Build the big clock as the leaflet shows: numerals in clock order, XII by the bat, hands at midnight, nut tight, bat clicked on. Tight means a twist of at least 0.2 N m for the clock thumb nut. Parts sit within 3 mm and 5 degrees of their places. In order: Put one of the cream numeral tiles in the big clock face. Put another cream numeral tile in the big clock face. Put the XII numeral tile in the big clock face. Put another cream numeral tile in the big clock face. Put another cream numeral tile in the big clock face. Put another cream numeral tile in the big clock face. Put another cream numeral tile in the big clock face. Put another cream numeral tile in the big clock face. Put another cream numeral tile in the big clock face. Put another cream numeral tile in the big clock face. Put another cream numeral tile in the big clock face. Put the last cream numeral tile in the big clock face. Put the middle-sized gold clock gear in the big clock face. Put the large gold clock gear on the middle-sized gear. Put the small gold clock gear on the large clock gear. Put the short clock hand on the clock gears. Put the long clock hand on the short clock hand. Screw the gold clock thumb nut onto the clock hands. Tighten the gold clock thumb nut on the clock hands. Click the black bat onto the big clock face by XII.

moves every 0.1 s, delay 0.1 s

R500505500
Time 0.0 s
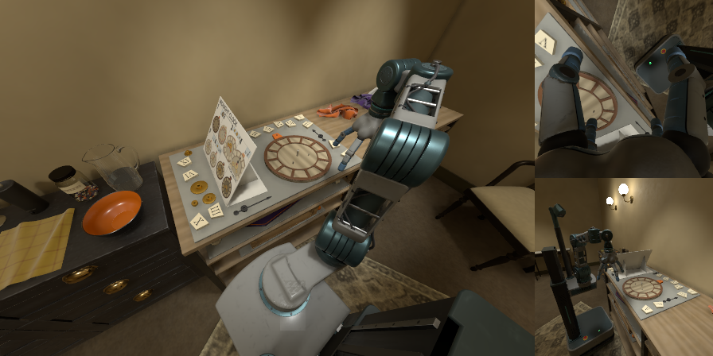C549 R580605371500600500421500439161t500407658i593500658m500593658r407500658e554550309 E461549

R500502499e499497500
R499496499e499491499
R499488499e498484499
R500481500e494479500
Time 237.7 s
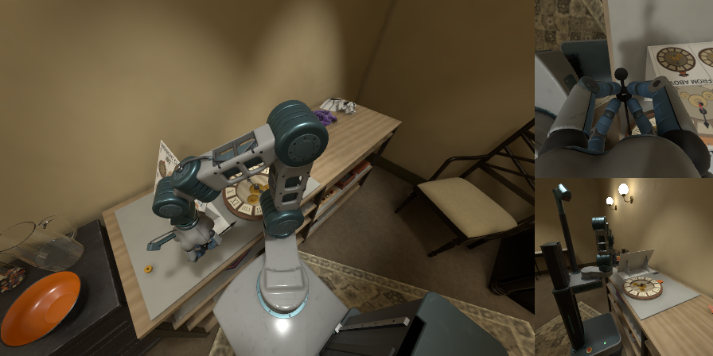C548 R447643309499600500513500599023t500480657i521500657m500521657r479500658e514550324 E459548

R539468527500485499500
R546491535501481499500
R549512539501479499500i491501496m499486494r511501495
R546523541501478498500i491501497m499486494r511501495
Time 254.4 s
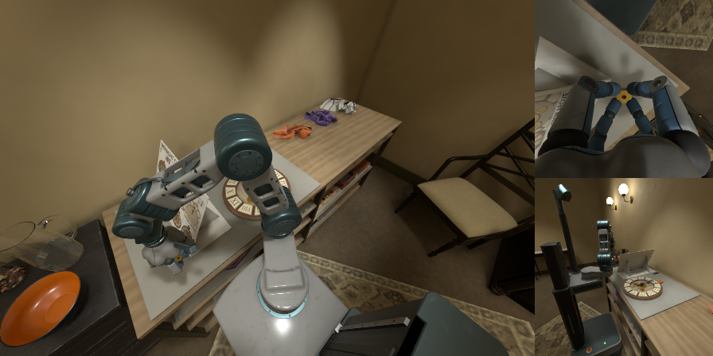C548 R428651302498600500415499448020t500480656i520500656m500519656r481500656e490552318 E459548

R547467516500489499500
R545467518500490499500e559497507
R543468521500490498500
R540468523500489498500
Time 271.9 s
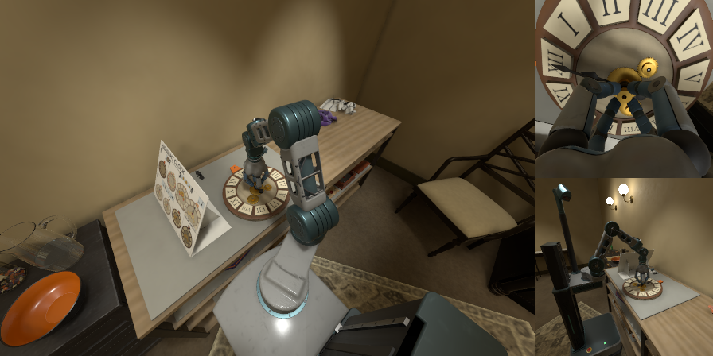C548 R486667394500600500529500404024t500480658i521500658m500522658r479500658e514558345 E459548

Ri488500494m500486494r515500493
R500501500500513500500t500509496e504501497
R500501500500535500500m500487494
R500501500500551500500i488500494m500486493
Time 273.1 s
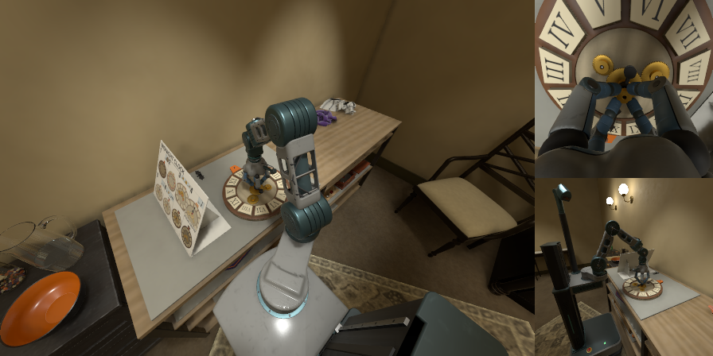C548 R486667394500600500400500491020t500481657i520500657m500520657r481500657e512557345 E459548

R499500500500557500500e500498497
R499500500500558500500
R499500500500558500500
R499500501500557500500
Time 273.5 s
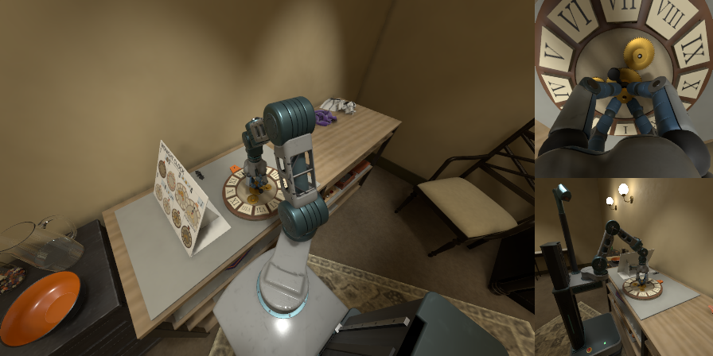C548 R486667394500600500420500560020t500481657i520500657m500520657r481500657e511556345 E459548

R499500501500557500500
R499500501500557501500
R499500501500557501500
R499500501500557500500e499497497
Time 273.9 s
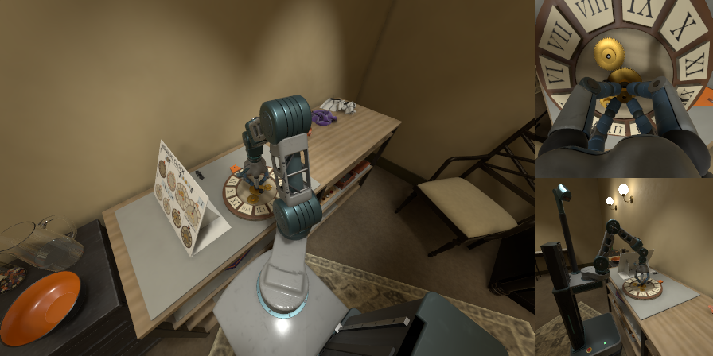C548 R486667394500600500500500600020t500481657i520500657m500520657r481500657e509555345 E459548

R499500501500558500500
R499500501501558500500
R499500501501558500500
R500500501500557500500
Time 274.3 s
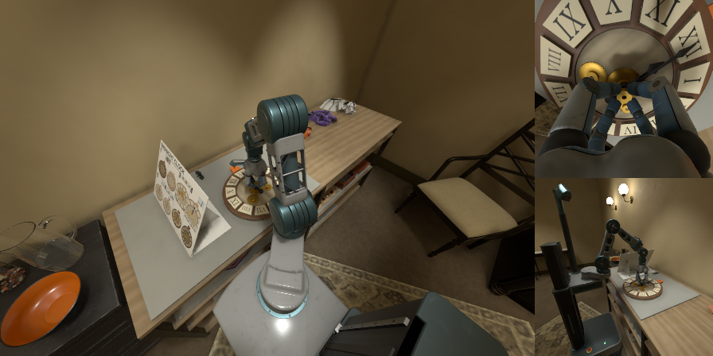C548 R486667394500600500574500567020t500481657i520500657m500520657r481500657e507555345 E459548

R500500501500557500500
R500500501500557500500
R500500501501558500500
R500500501501558500500e497498495
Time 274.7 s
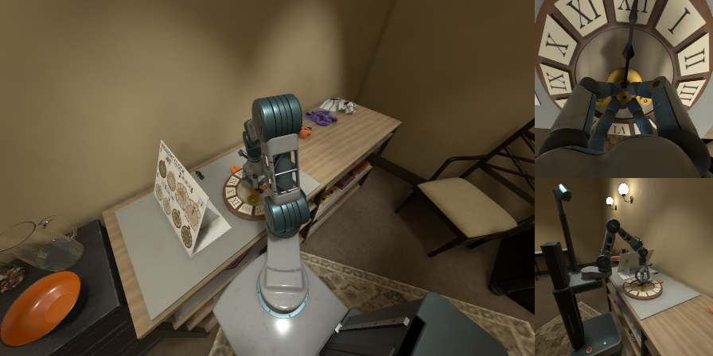C548 R486667394500600500600500491020t500481657i520500657m500520657r481500657e504554345 E459548

R500500501500557500500
R501500501500550500500
R500500500500539500500
R500500500500524500500t500505498i492500496m500491496r510500496
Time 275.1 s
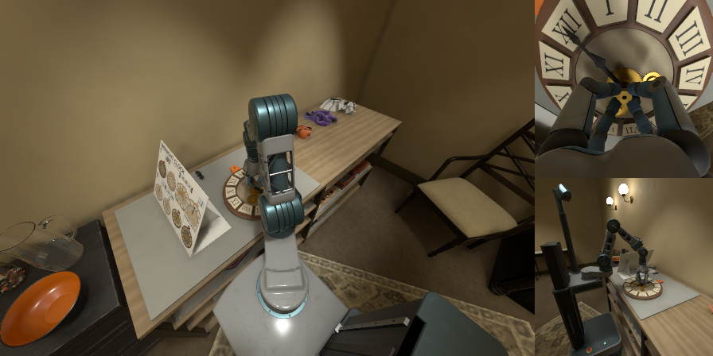C548 R486667394500600500566500425020t500482657i520500657m500520657r481500657e502554344 E459548

R500501500500510500500t500499500i499500500m500499500r499500500
Rt500498500i502500500m500502500r498500500
Rt500496500i504500500m500504500r496500500
Rt500496499i504500499m500504499r496500499
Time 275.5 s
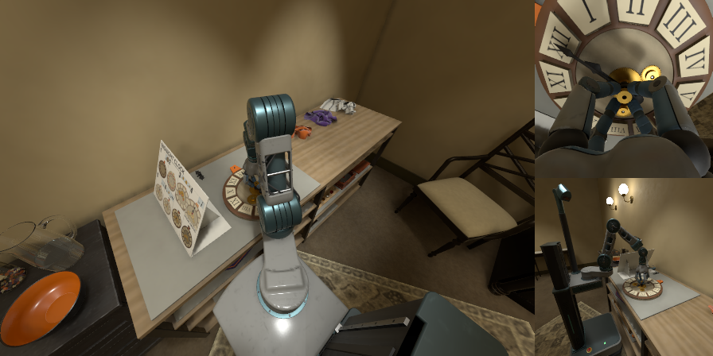C548 R486667394500600500554500416024t500480657i521500657m500522658r479500658e501554344 E459548

Rt500497500
Rt500498500i501500500m500501500r497500500
R501501500500496500500t500498501
R501501500500477500500i501500501
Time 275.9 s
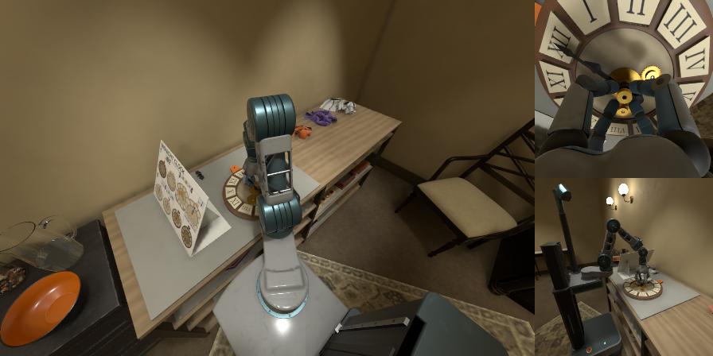C548 R486667394500600500555500416031t500476657i525500656m500526657r475500657e501554344 E459548

R500501500500455500500
R500501500500443500500
R500501500500441500500
R500501500500441500500m500501500
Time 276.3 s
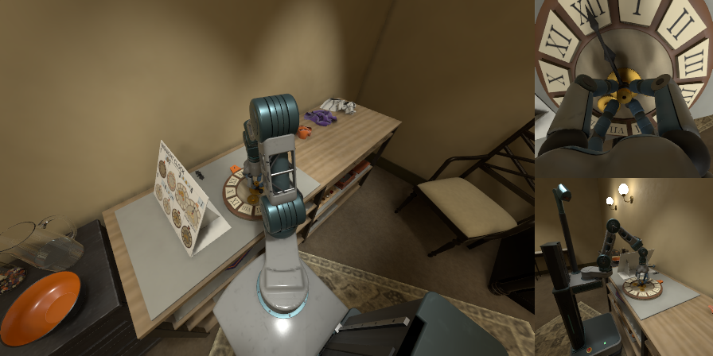C548 R486667394500600500594500465032t500474658i526500657m500525657r474500658e502554344 E459548

R500501500500441500500e512501499
R500501500500441500500
R501502500500441500500
R499501500500441501500
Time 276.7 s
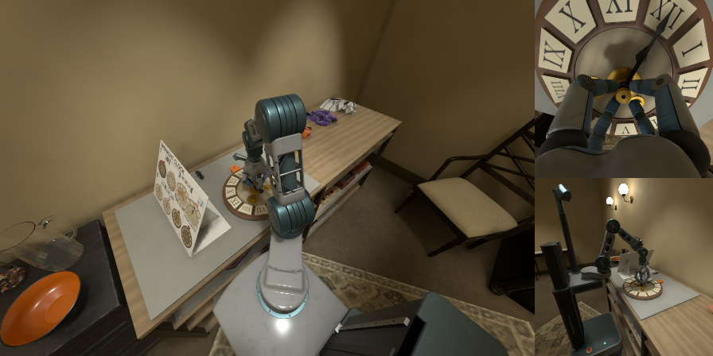C548 R486667394500600500588500548033t500474658i526500657m500526657r474500658e506555345 E459548

R499501500500441500500
R501501500500441500500
R500502500500441500500
R500501500500440500500
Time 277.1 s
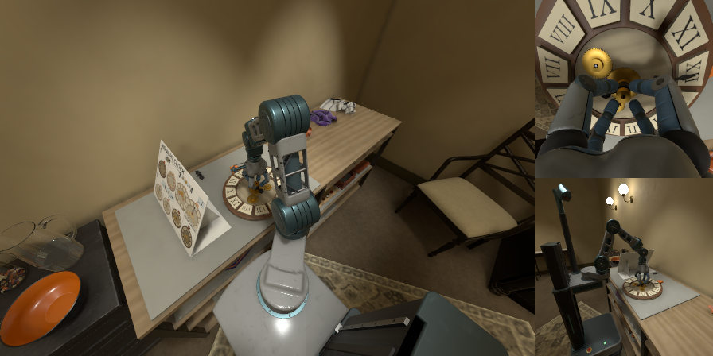C548 R486667394500600500521500598033t500474658i526500657m500526657r474500658e508555345 E459548

R500501500500441500500
R500501500500441500500
R500501500500441500500
R500501500500441500500
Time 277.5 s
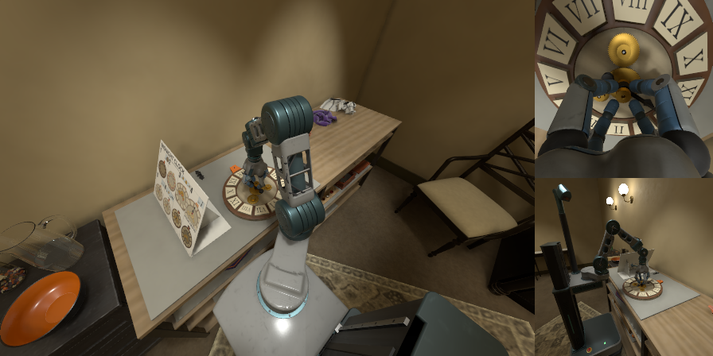C548 R486667394500600500440500580033t500474658i526500657m500526657r474500658e510556345 E459548

R500501500500441500500
R500501500500441500500
R500501500500441500500e507502498
R500501499500441500500
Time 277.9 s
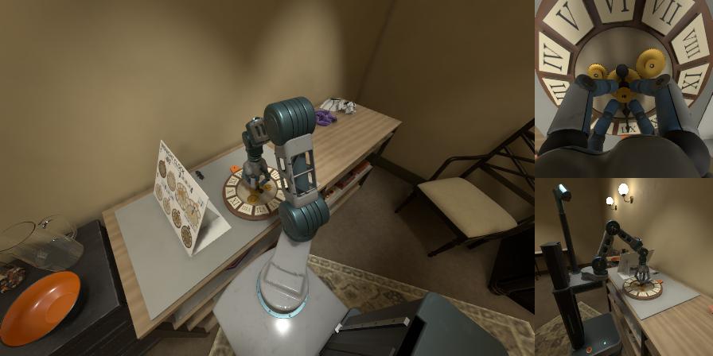C548 R486667394500600500402500517033t500474658i526500657m500526657r474500658e512557346 E459548

R500501500501441500500
R499501500501441500500
R500502500500441500500
R500501500500440500500
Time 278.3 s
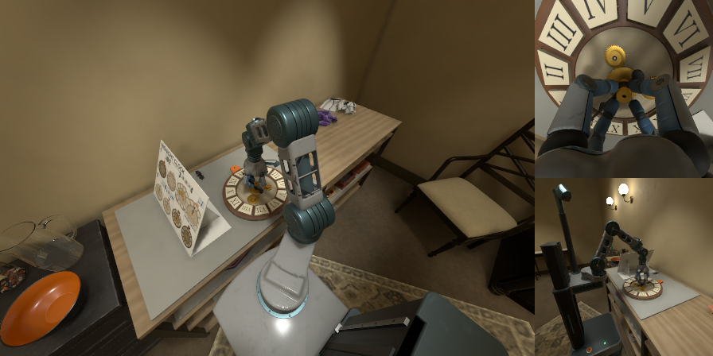C548 R486667394500600500430500429033t500474658i526500657m500526657r474500658e513558345 E459548

R500501500500440500500
R500501500501441500500
R500501500501445500500t500505500i495500500m500494500r505500500
R500501500500465500500m500490500
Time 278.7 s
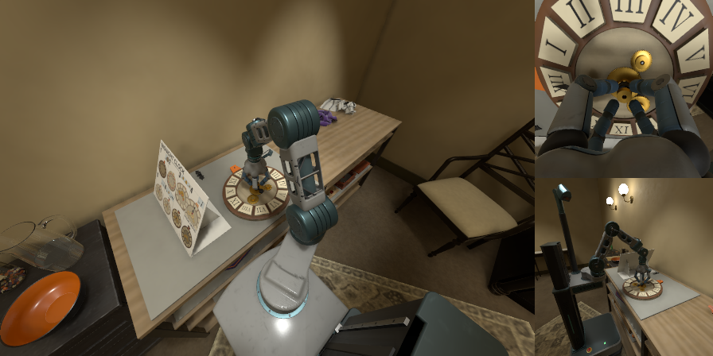C548 R486667394500600500507500400033t500475658i526500657m500526657r475500658e514558345 E459548

R500501500500486500500t500505500i495500500m500495500r505500500
R500501500500498500500t500505500i495500500m500500499r505500500
Rt500502499i497500499m500495498r503500499
R500502500t500506496i490500495m500487494r510500495
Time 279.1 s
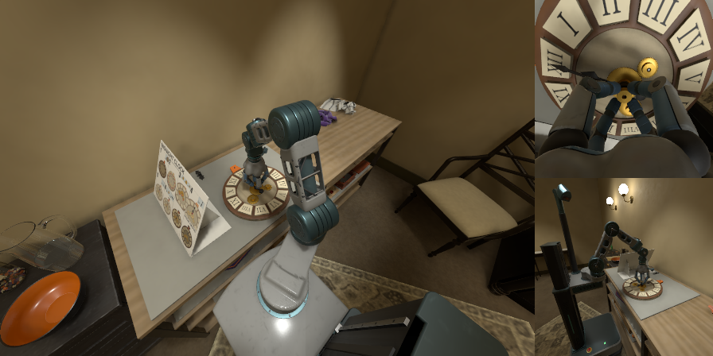C548 R486667394500600500529500404023t500480658i521500658m500522658r479500658e514558345 E459548

Rt500510494i484500491m500481491r516500491
Rt500508496i488500494m500486494r512500494
R500501500500504500500
R500501500500523500500
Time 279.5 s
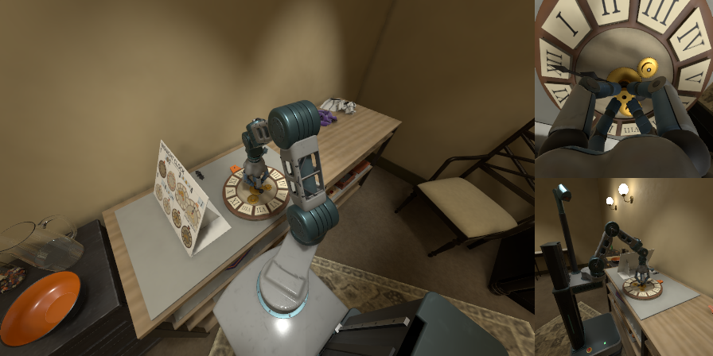C548 R486667394500600500528500404021t500481657i520500657m500520657r481500657e514558345 E459548

R500501500500544500500e502499498
R500501500500555500500i488500494m500486494r512500494
R500501500500557500500t500509496i486500493m500484492r514500493
R500501500500558500500t500510495i484500492m500482491r516500492
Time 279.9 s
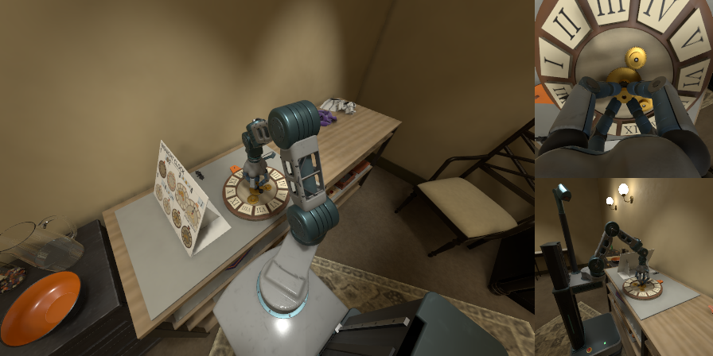C548 R486667394500600500467500406021t500481657i520500657m500520657r481500657e514559345 E459548

R500501500500558500500t500511495i483500491m500481491r516500491
R500501500500557500500
R500500500500557500500m500482491
R500500500500558500500
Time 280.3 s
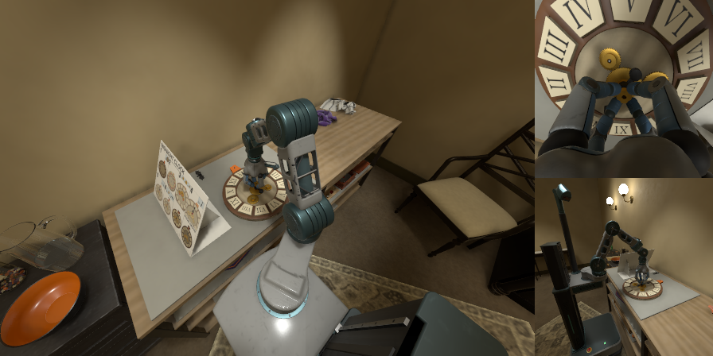C548 R486667394500600500413500452020t500481657i520500657m500519657r481500657e513557345 E459548

R500501500500558500500
R499500500500557500500e500499498
R499500500500557500500
R500500500500557500500
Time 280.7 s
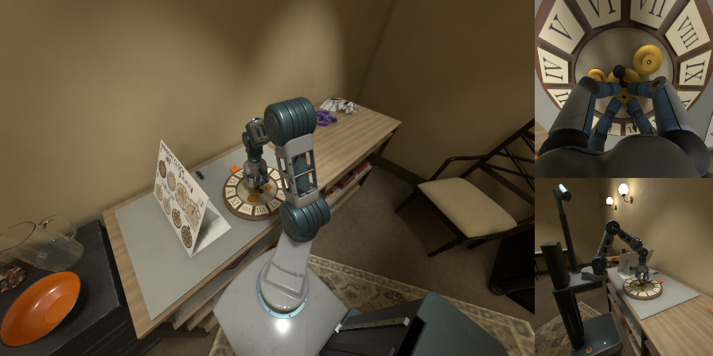C548 R486667394500600500409500542020t500481657i520500657m500519657r481500657e512557345 E459548

R499500500499557500500
R499500500500557501500
R499500500500558501500
R499500500500558500500
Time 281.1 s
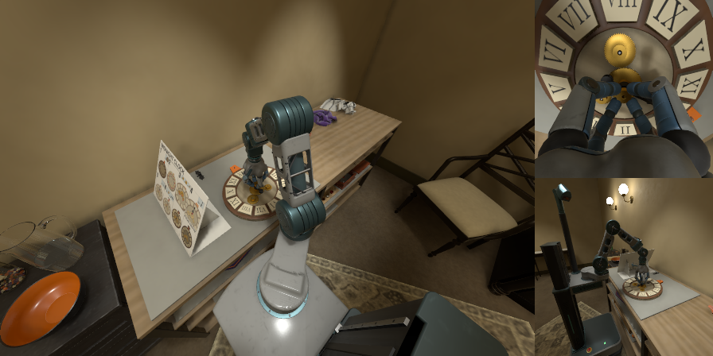C548 R486667394500600500469500595020t500481657i520500657m500519657r481500657e510556345 E459548

R499500501500557500500
R499500501500557500500
R499500501500557500500
R499500501500557500500e498498497
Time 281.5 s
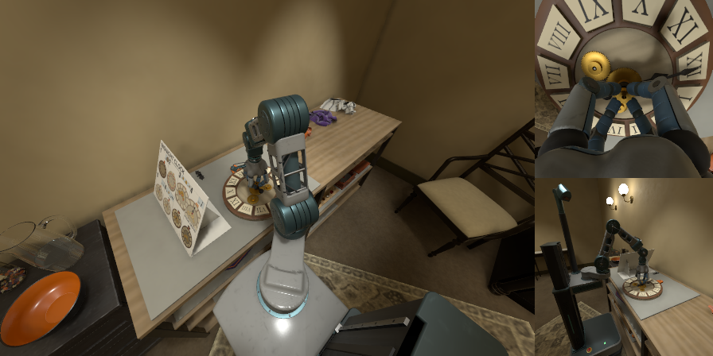C548 R486667394500600500550500587020t500481657i520500657m500519657r481500657e508555345 E459548

R499500501500558500500
R500500501500558500500
R499500501500557500500
R499500501501557500500
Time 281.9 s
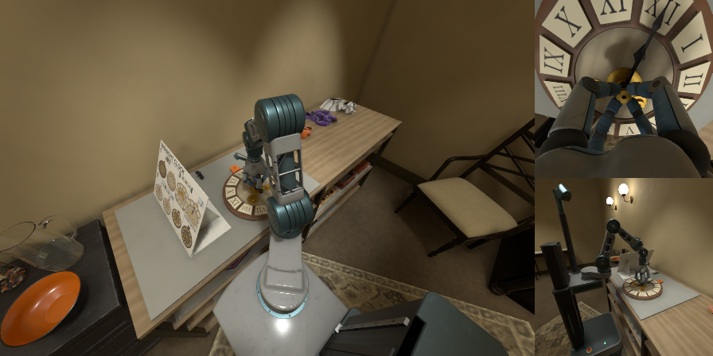C548 R486667394500600499598500522020t500481657i520500657m500520657r481500657e506555345 E459548

R500500501501557500500
R500500501501558500500
R500500501500556500500e497498495
R500500501500545500500
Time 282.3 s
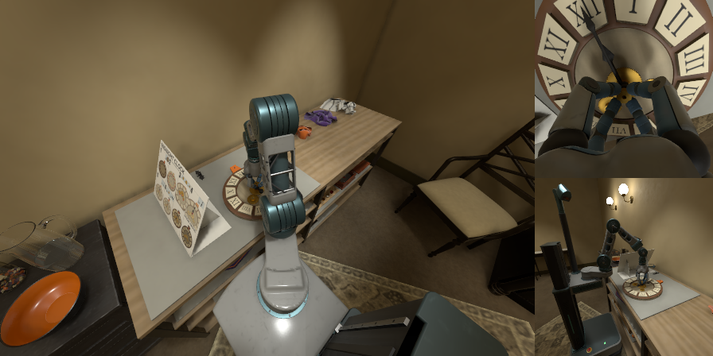C548 R486667394500600500582500443020t500481657i520500657m500520657r481500657e502554344 E459548

R500500501500531500500t500508496i488501494m500486493r512501494
R500500501500516500500t500503499i496500498m500495498r504500498
R500501500501506500500t500499500i501500500m500501500r499500500
Rt500497500i503500500m500503500r497500500
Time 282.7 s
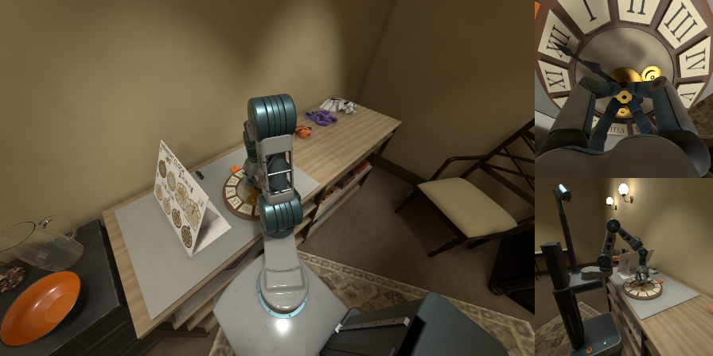C548 R486667394500600500554500416022t500480657i521500657m500521658r480500657e501554344 E459548

R500501500t500496500i504500500m500504500r496500500
hold
Rt500498500i501500500
Rt500498500i501500500m500502500r498500500
R500501500499487500500
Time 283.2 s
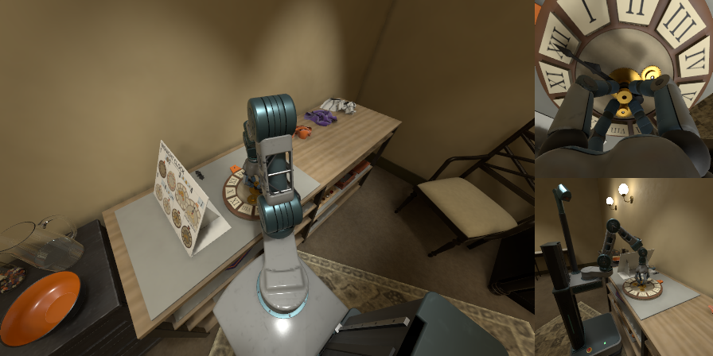C548 R486667394500600501554500416030t500476657i524500657m500525658r476500657e501554344 E459548

R500501500500464500500
R500501500500447500500i501500501
R500501500500442500500
R500501500500441500500
